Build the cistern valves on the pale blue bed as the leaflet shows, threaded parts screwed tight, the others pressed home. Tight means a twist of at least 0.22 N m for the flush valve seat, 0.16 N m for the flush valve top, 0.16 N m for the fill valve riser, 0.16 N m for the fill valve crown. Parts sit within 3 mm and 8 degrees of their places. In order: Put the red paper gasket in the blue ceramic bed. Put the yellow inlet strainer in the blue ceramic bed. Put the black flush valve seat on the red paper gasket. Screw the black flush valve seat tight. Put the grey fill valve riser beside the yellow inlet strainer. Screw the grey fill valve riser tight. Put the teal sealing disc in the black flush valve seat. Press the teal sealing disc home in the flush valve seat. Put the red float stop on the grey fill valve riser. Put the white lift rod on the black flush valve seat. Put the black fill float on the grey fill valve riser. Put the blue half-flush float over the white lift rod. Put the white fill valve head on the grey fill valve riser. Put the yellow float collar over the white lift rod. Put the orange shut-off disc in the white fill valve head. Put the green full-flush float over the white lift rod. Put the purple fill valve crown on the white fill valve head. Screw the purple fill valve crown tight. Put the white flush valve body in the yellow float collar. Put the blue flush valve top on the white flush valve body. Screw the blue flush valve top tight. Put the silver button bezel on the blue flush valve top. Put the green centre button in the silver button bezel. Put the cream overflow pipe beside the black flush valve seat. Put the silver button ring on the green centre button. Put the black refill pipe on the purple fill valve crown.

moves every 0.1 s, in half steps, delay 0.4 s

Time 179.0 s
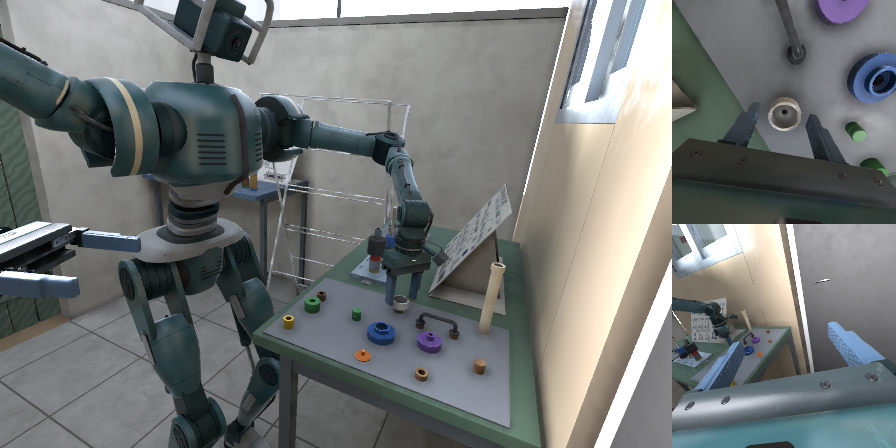C518 R438551344600503502502500400110e363477353 L548611437500600500413500451062e538527505

L500502500500500500490
L500502500500500500490
hold
hold
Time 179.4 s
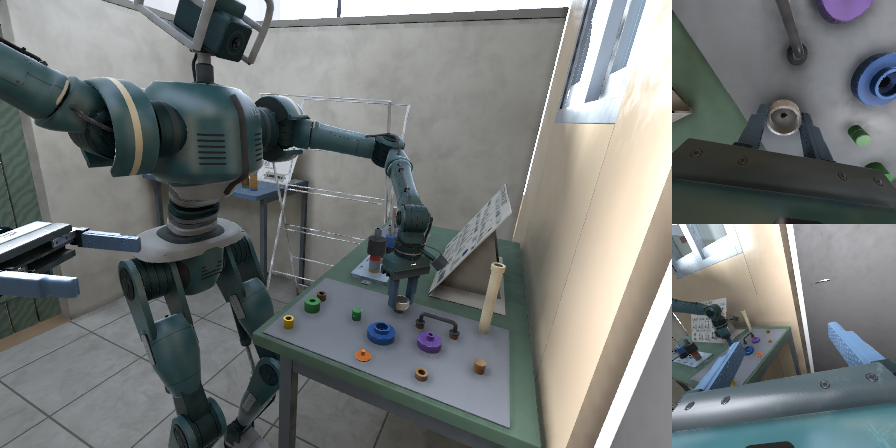C518 R438551344600503502502500400110e363477353 L548613437500600500413500451041e538528504

L499482504
L497460514
L492440537
L485432560e496460567
L480430574e491458584
Re502500500 L480432577e484462587
L476434583
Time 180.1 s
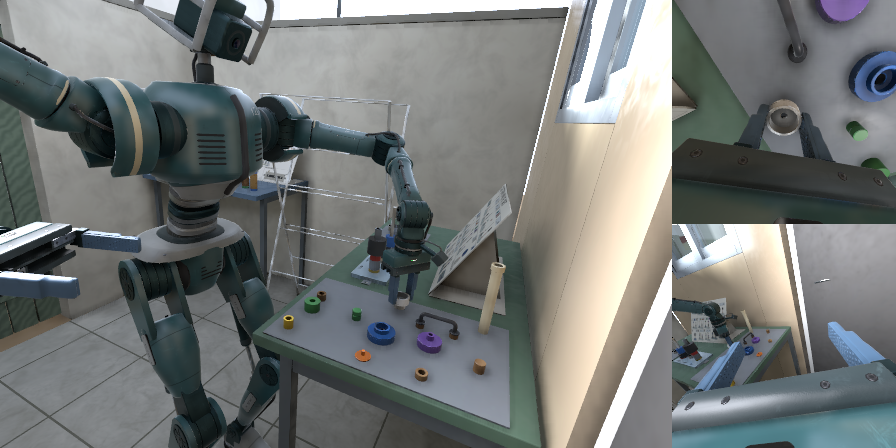C518 R438551344600503502502500400110e363477353 L548610438500600500413500451041e538526507

L479430581
L479434581502502500500
L479434581
L476438583
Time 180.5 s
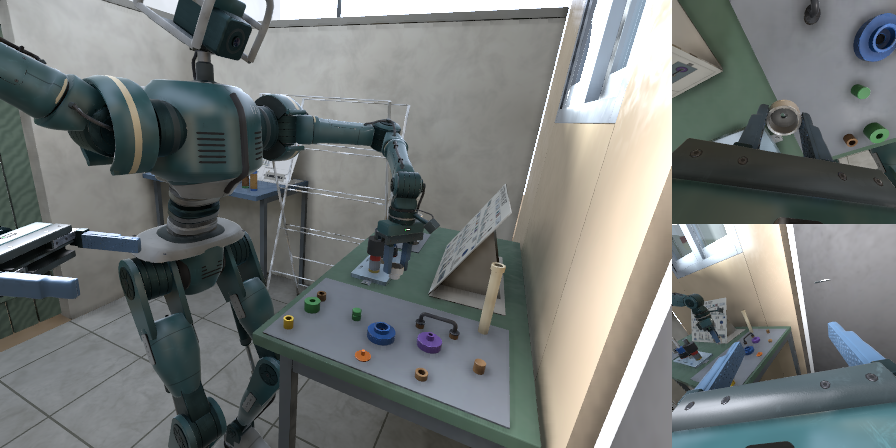C518 R438551344600503502502500400110e363477352 L544596452501600500413500451041e536518523

L478446585
L480466575
L483488560
L491502533
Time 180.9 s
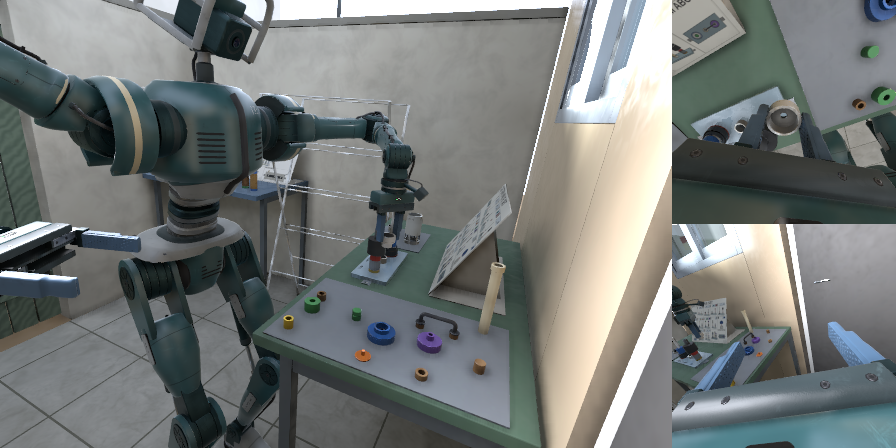C518 R438551344600503502502500400110e363477352 L540581468501600500412500452041e528514542

L499506512
hold
hold
hold
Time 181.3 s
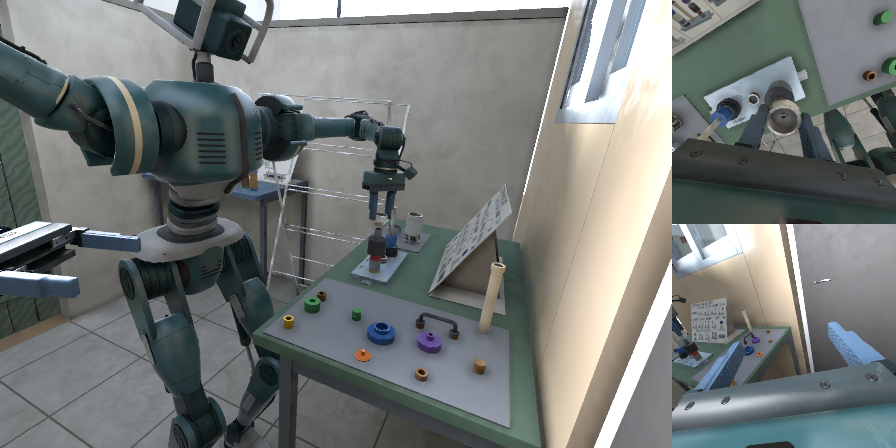C518 R438551344600503502502500400110e363477352 L535574484500600500413500452041e518515557

L502508498
L503516496
L502518498
L502514500
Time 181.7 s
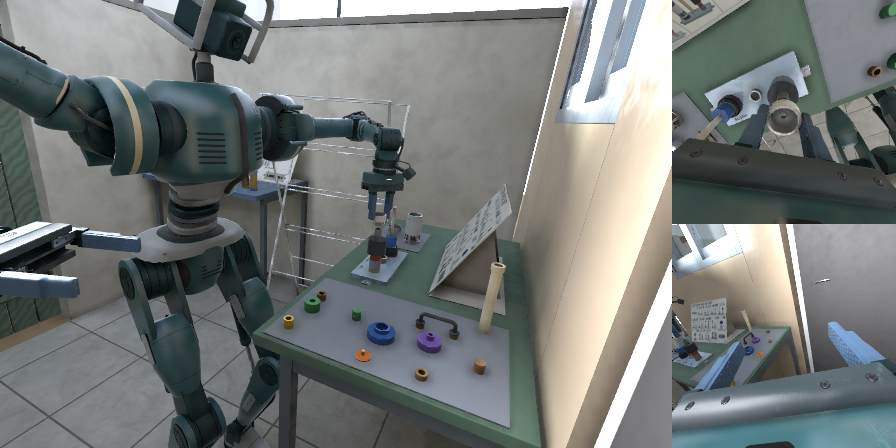C518 R438551344600503502502500400110e363477352 L535575485500600500412500452041e517516558

L500510500
L500510500
L500510500500500500500
hold
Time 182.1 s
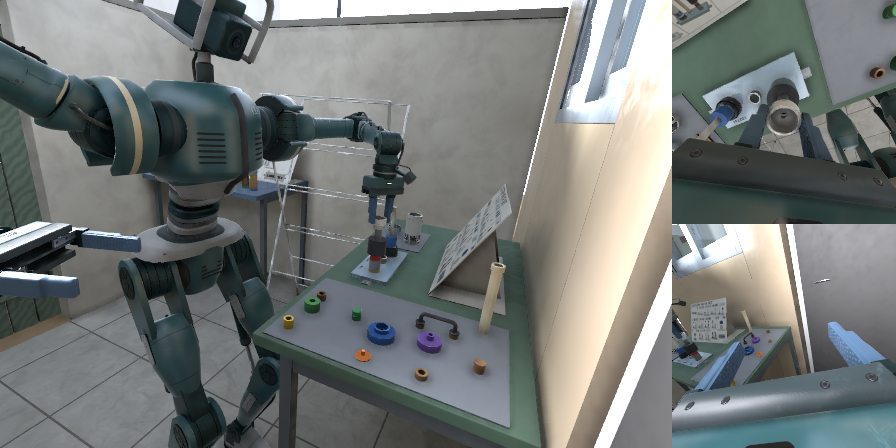C518 R438551344600503502502500400110e363477352 L536577485500600500412500452041e517516557

L498504502
hold
hold
L498508502
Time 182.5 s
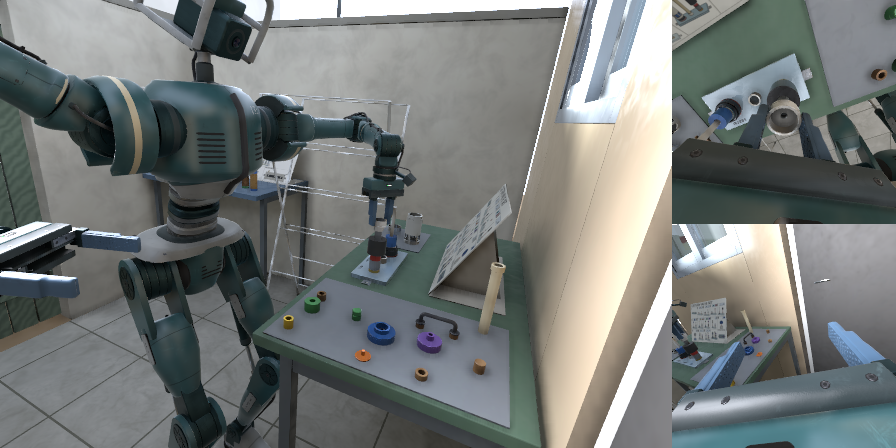C518 R438551344600503502502500400110e363477352 L536578485500600500412500452041e517516557

L498514502
L498518502
L498520502
L500524502
L500528502
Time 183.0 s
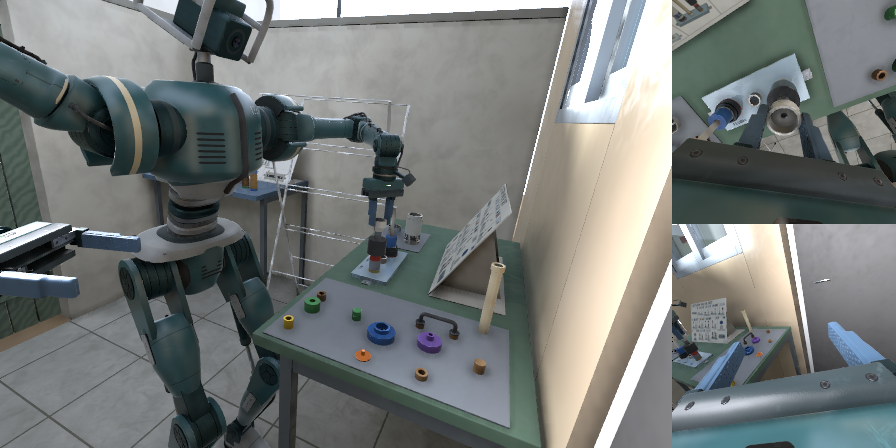C518 R438551344600503502502500400110e363477352 L536579485501600500412501452041e517516557

hold
L498520502
hold
hold
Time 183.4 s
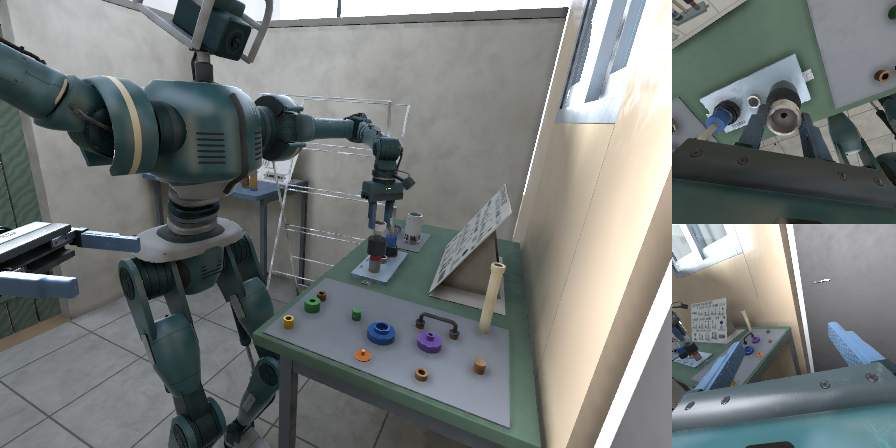C518 R438551344600503502502500400110e363477352 L536581485501600500412501452041e517517557

L498510502
L498502502
L498498500
L498496500
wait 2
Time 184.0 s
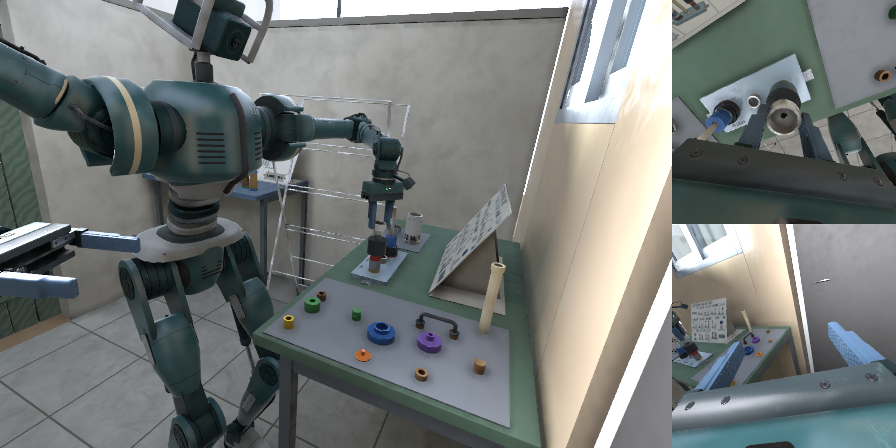C518 R438551344600503502502500400110e363477352 L536581485501600500412501452041e517517557

L498498500500500500513
L498500500
hold
hold
hold
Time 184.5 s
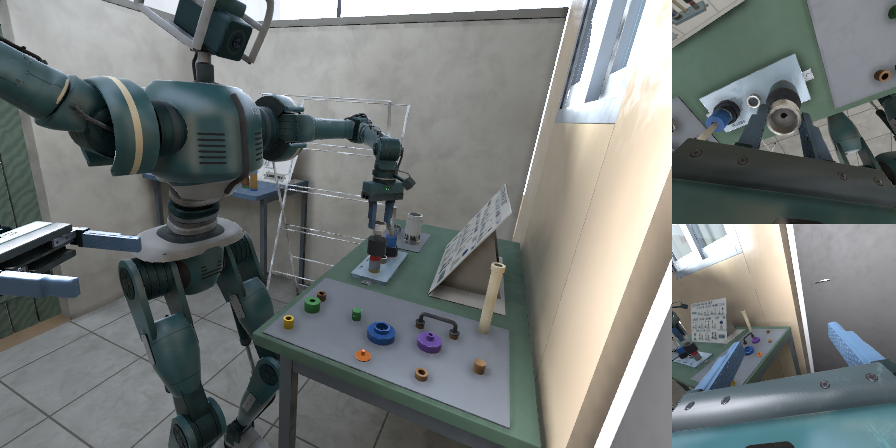C518 R438551344600503502502500400110e363477352 L536581485500600500412500452041e517517557

hold
L498476498
L493454492500502500500
L474452466500510500500e519482475
L454470439502518500488e542476447
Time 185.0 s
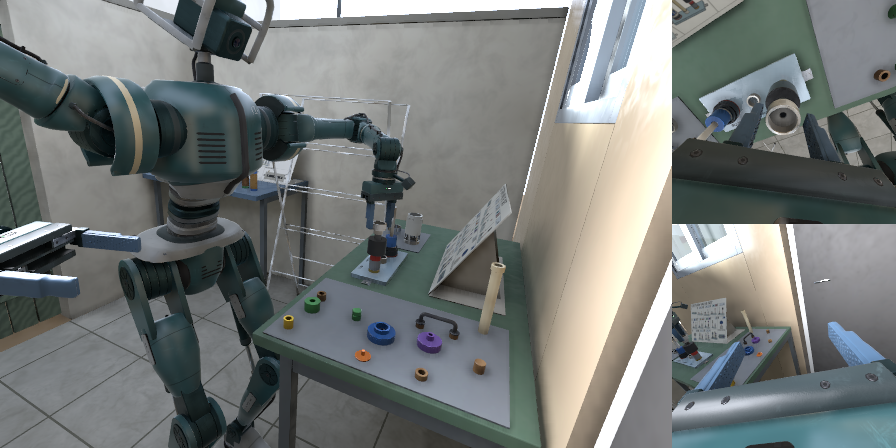C518 R438551344600503502502500400110e363477352 L536581485500600500412500452054e517517557

L443496421502522500500e554476430
L440518418500524502500e553484415
L439534420500524502500
L441542420500522502500
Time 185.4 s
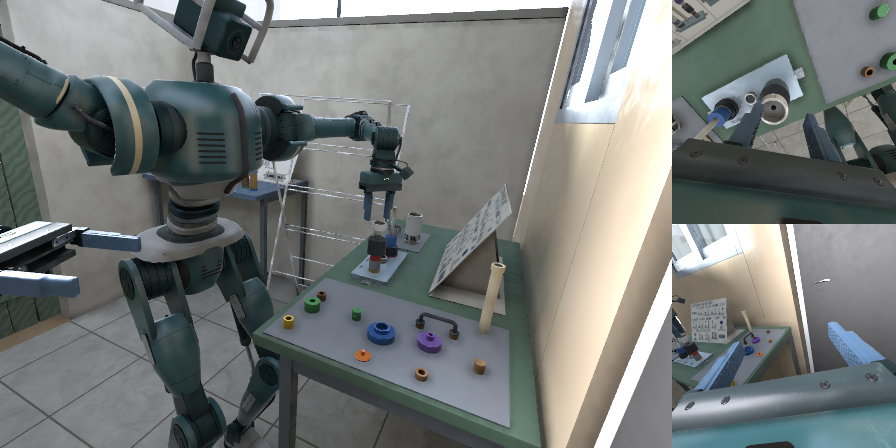C518 R438550344600503502502500400110e363477352 L532573480500600500410500456054e519515556

L441544420498522500500
L441544422498522500500
L443544423498522502500
L443544421500520502500
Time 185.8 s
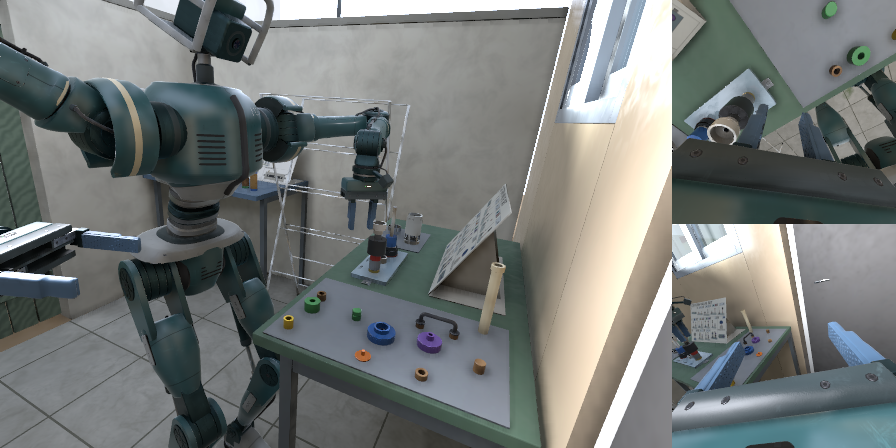C518 R438551344600503502502500400110e363477353 L520577463500600501404500471042e530511539

Re500500498 L443544421500520500500e508520383
L441544420498522500500e500520385
L443544423498522500500
L443544423500522502500
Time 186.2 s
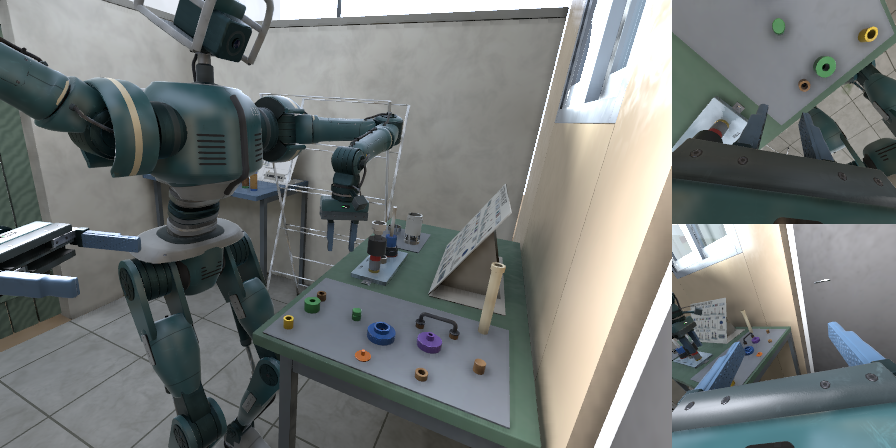C518 R438551344600503502502500400110e363477353 L508587446500600500401500487042e537514516

L443542421500522502500
L445542423498522500500
L452536435498518500500
L463528451498514500500
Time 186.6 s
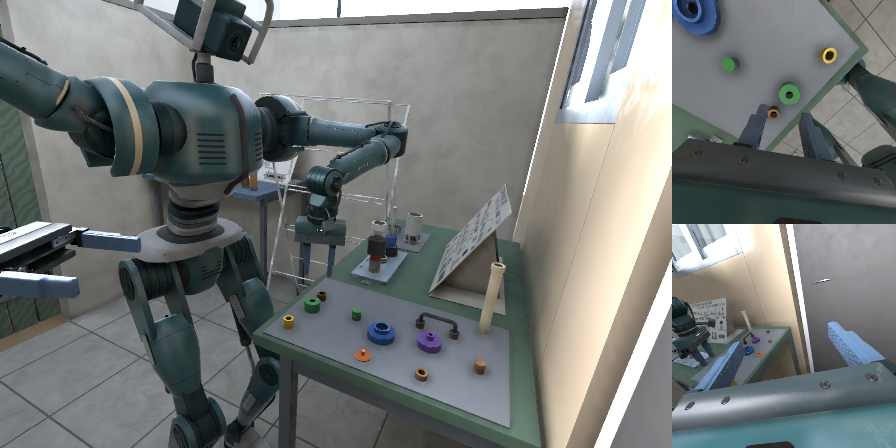C518 R438551344600503502502500400110e363477352 L496596430500600501400500502042e537519491

L479514473
L494504491
hold
hold
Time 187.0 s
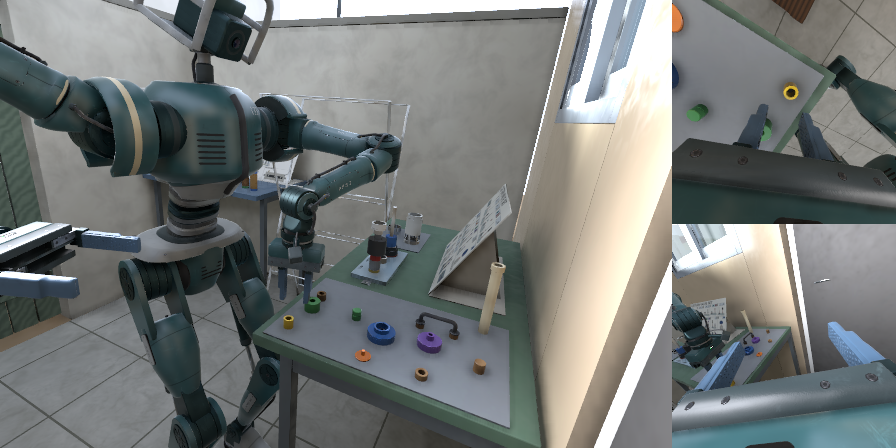C518 R438551344600503502502500400110e364477352 L485604415500600501401500517042e531527472

L501518496
L504534493
L501538494e493514492
L501530496500500500460
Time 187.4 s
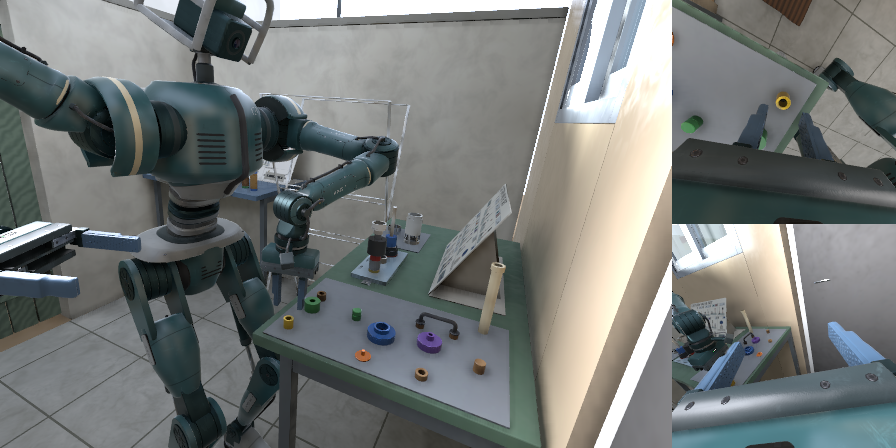C518 R438551344600503502502500400110e364477352 L484605413500600500402500519042e529528468

L500520498500500500460
L502510500500500500460
hold
L500500500
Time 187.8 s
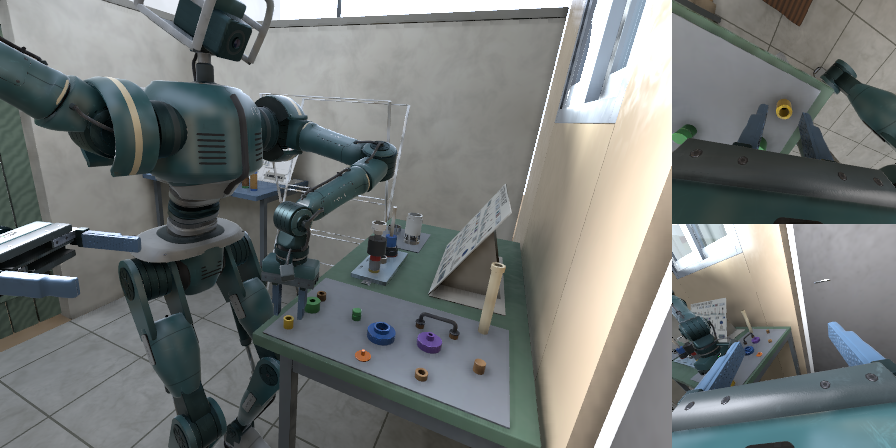C518 R438551344600503502502500400110e363477352 L484611412500600500402500519042e528531467

hold
hold
hold
hold
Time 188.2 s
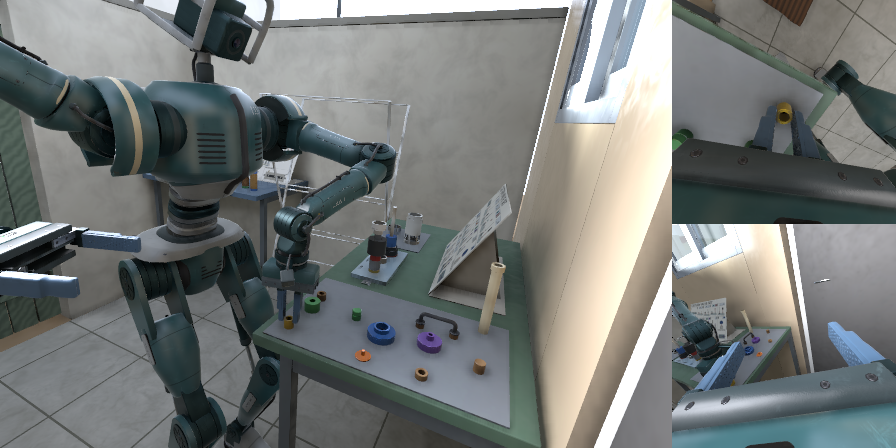C518 R438551344600503502502500400110e363477352 L484613411500600500402500519021e527532467

L503480507
L511462517
L526450540
L542448564
L549448576
L553450581e531454594
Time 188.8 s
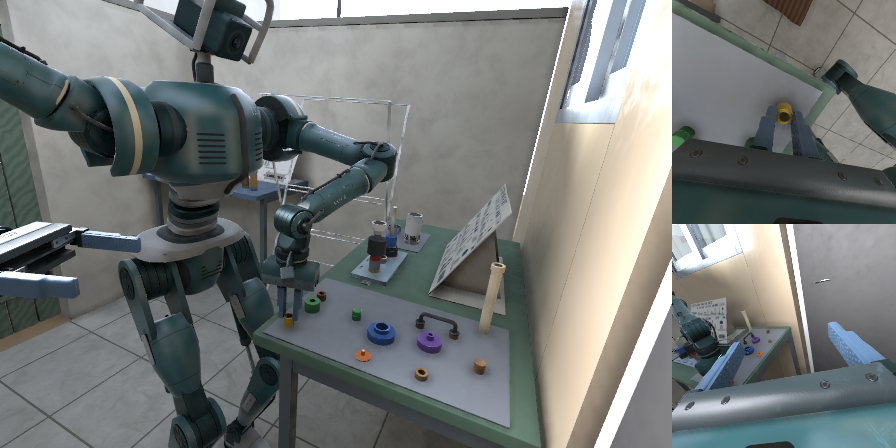C518 R438551344600503502502500400110e363477352 L485611412500600500402500519021e528531467

L554452583
L554454583
L554454583
L554454581
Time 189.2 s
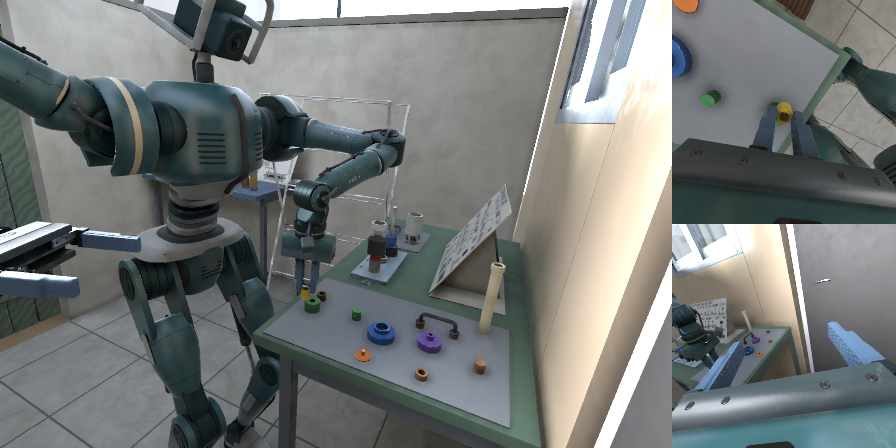C518 R438551344600503502502500400110e363477352 L493600425500600499402500519021e535524481

L554454581500502498500
L552454583
L552452583e467478616
L554452581e459482608
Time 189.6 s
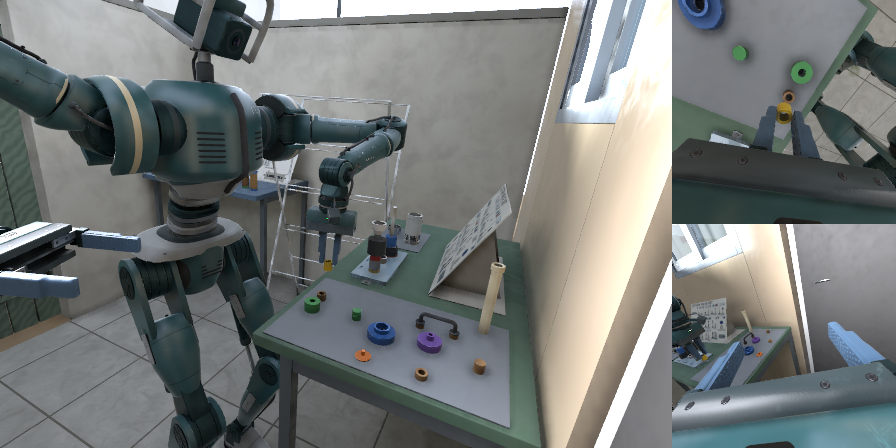C518 R438551344600503502502500400110e363477352 L504590443500600500402500519021e538516504

L554452581
L554454581
L556458583
L558464584502500498500
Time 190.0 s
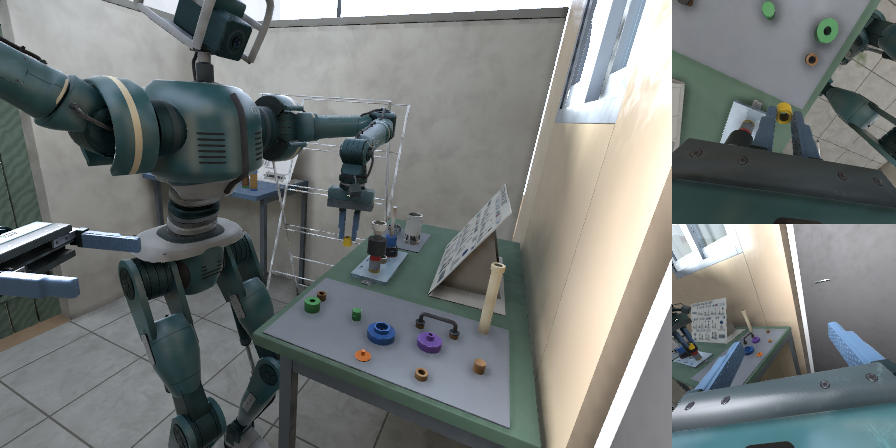C518 R438551344600503502503500400110e363477352 L515580460500600499402500519021e534511529

L560474586
L561484588
L561488590
L561490590500500498500
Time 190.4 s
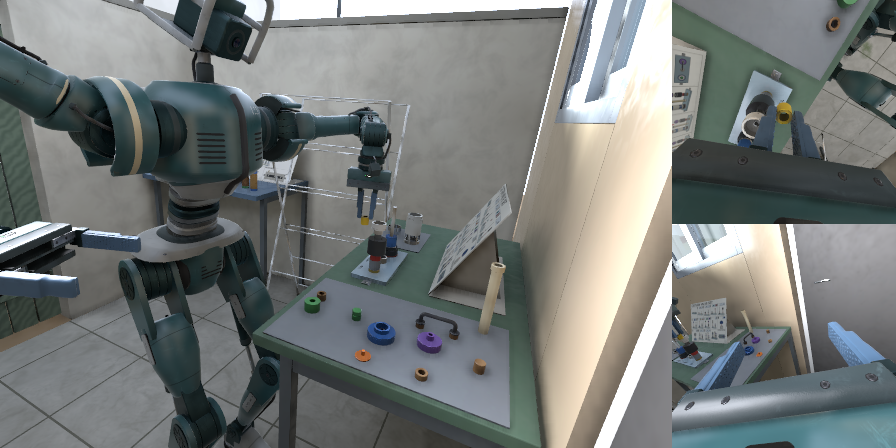C518 R438551344600503502502500400110e363477352 L526570477500600499402500519021e523512550

L561490590
L559492588
L550496574
L537500555
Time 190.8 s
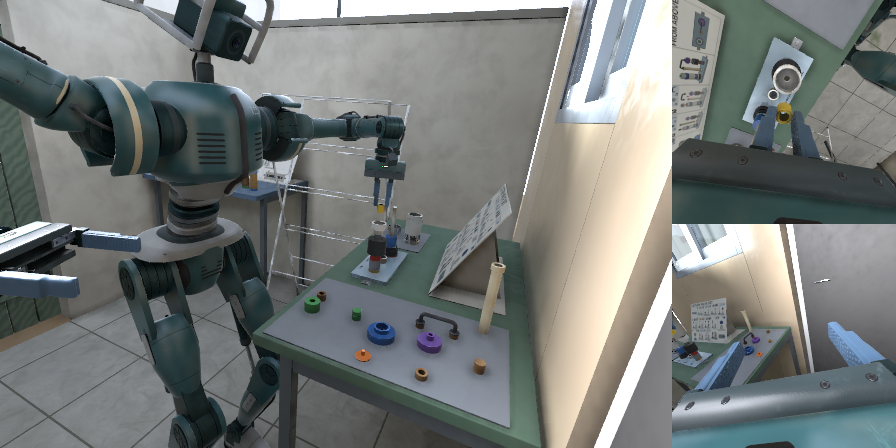C518 R438551344600503502502500400110e363477352 L538567496499600500402500519021e510517564

L520504531
L508506512
L502504500
hold
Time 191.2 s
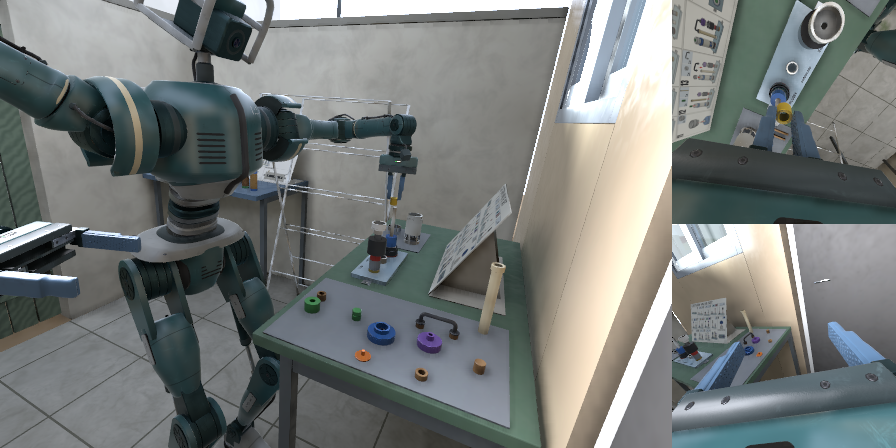C518 R438551344600503502502500400110e363477352 L549566513500600500402500519021e502520570

hold
hold
L500502510
L500506520
L501508523e484512507
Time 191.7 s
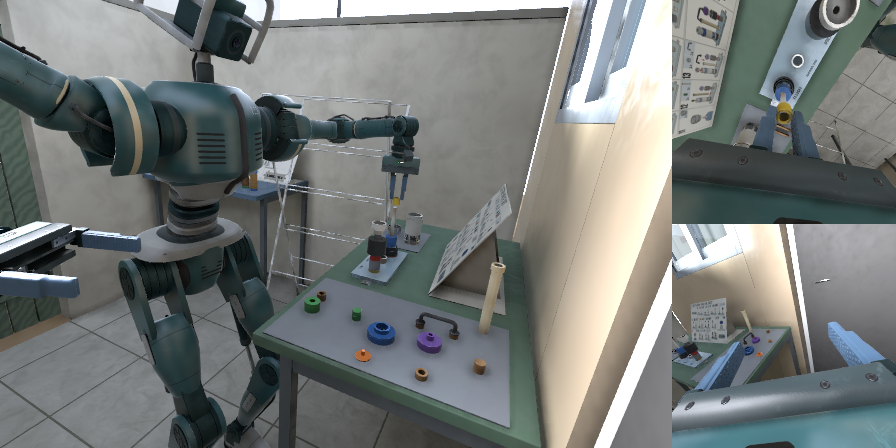C518 R438551344600503502502500400110e363477352 L551567515500600500402500519021e501520571

L503508517
L502506511
L499506504
L500508500
L500510500
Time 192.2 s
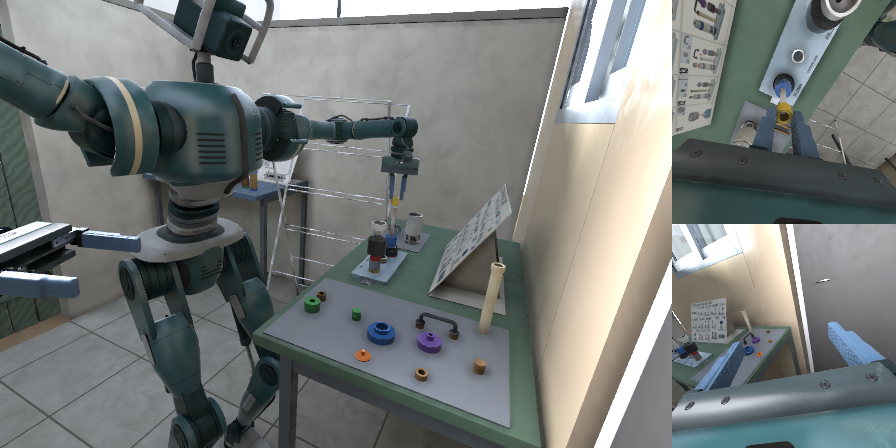C518 R438551344600503502502500400110e363477352 L551568519500600500402500519021e499521572

L500512500
L500510500
L500506500
hold
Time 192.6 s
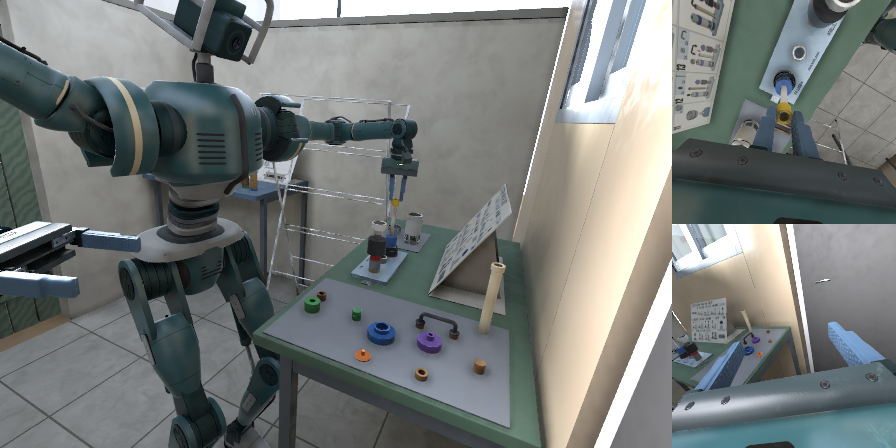C518 R438551344600503502502500400110e364477352 L551569520500600500402500519021e498522572

hold
hold
L500518500
L500536500
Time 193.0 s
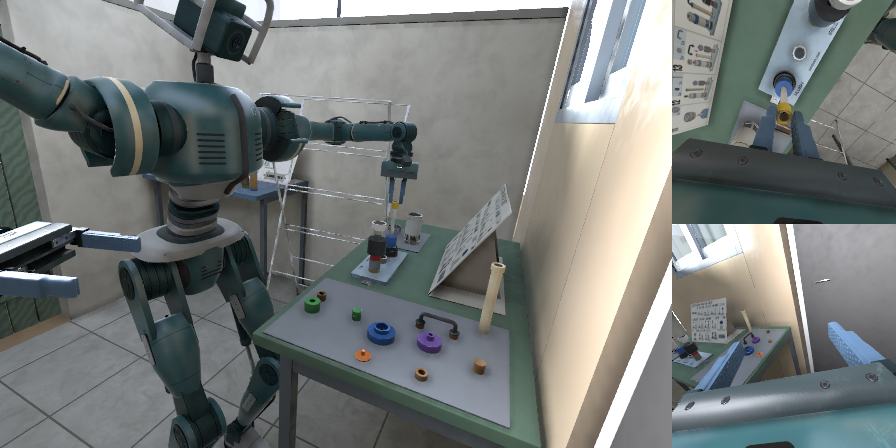C518 R438551344600503502502500400110e363477352 L551571520500600500402500519021e498522572

L500554500
L498562500
L500566498
L500564498
L500554500
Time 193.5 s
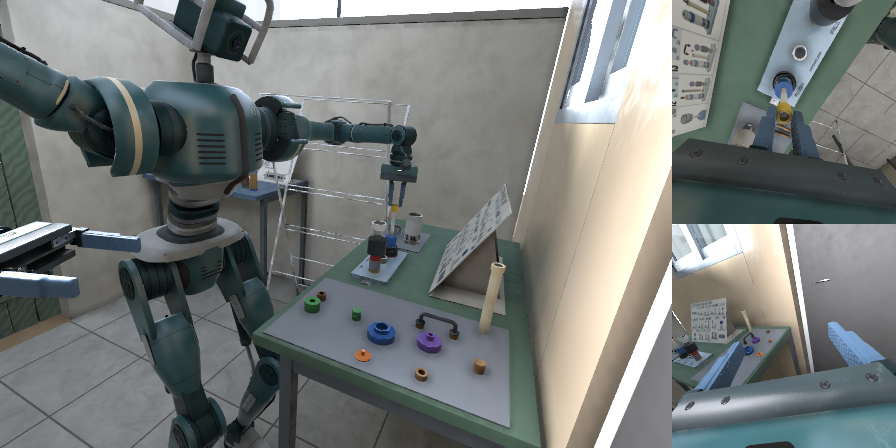C518 R438551344600503502502500400110e363477352 L551575520500600500402500519021e497522572

L498542500
L500530500498498500500
L500520500
L500510500
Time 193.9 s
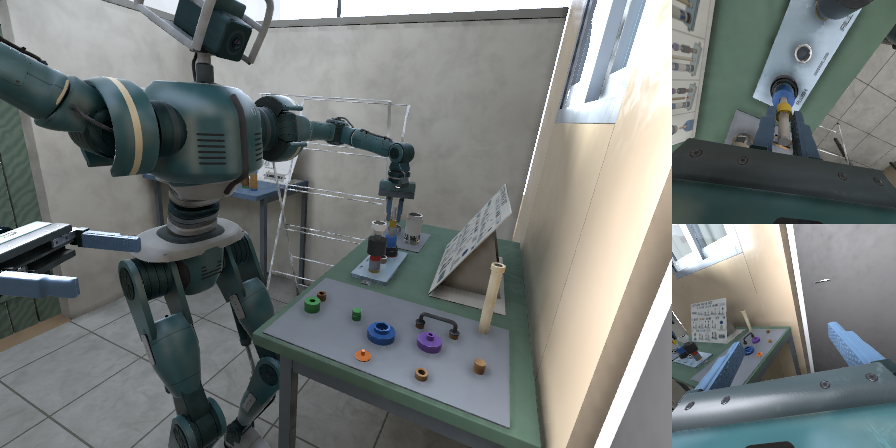C518 R438551344600503502502500400110e363477352 L551588520500600500402500520021e498521572

hold
hold
L500502500500500500513
L500500500
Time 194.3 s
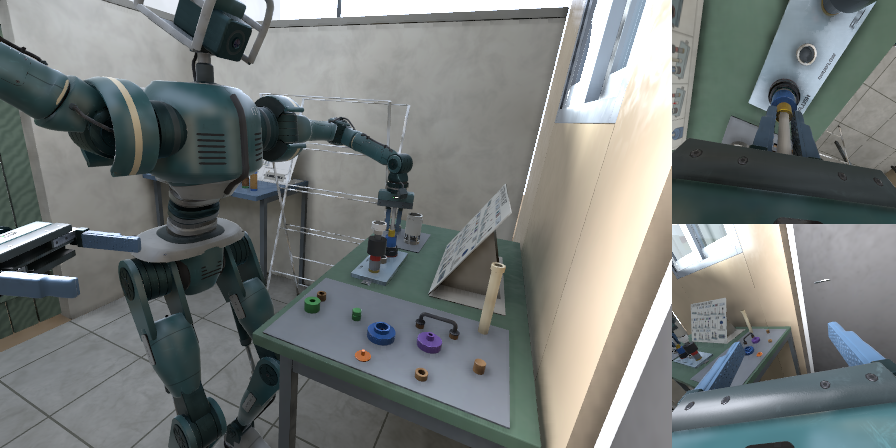C518 R438551344600503502502500400110e364477352 L551595520500600500402500519021e499521571

hold
hold
hold
L500498500
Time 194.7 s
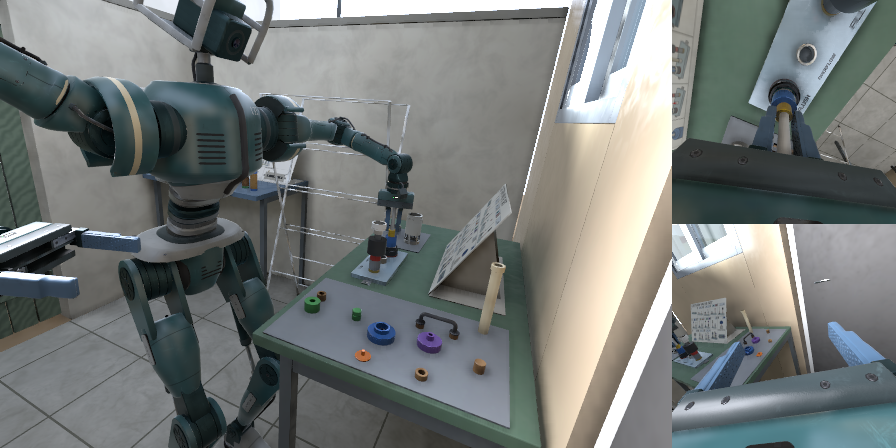C518 R438551344600503502502500400110e363477352 L551595520500600500402500519026e499521571

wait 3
L500474500
L500444500e487506505
L498416502e486508507
L498404498e496506501
